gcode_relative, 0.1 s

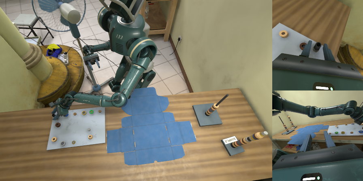R 303 -18 162, 11 99 1, 99 -11 1, 42. L 691 136 66, 76 -11 -64, -15 -99 0, 39. Base. Camera 455 742 967, -31 -45 -84, -84 55 1

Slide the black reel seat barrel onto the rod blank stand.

T2 G91 G1 X0.0 Y0.8 Z-10.2
